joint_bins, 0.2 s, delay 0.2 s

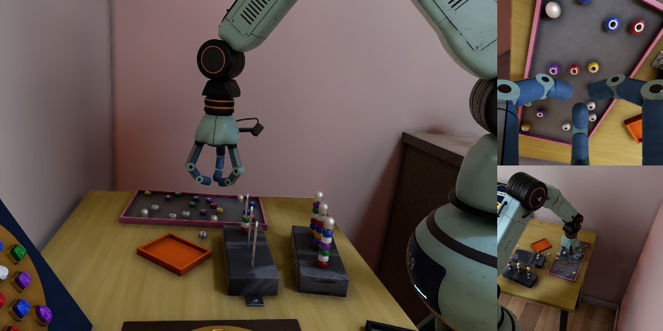R joints 14 30 105 3 38 -106, 456 -115 885, -1 1 -100, 0 100 1, 18, tips 0 -17 132, 15 9 132, -15 9 133. Torso joints 271. Base. Camera 344 600 1150, 6 -95 -29, -99 -9 9

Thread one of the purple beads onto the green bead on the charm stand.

130 133 125 129 126 123 33 128 128 128 128 128 128 128 128 128 128 128 128 128
